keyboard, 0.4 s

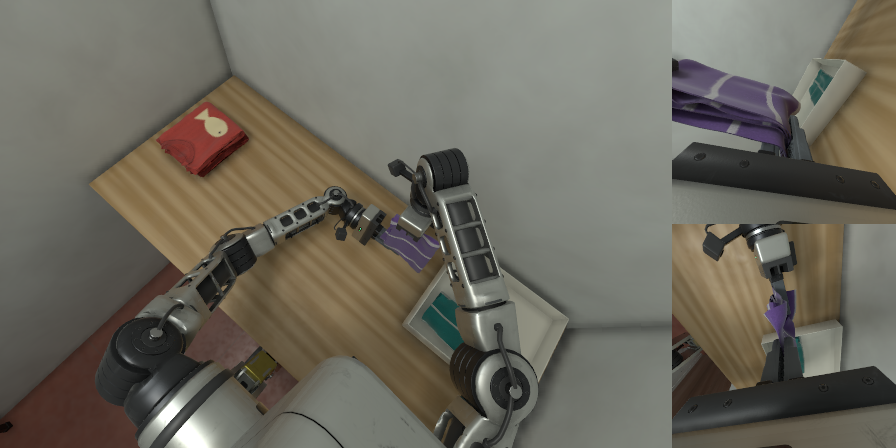R 212 587 205, 12 99 -10, 64 0 77, 3. L 216 730 208, 79 -1 -61, -13 98 -18, 11. Base. Camera 1653, 7 94 35, 100 -8 0

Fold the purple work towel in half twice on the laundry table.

L> a1 f8
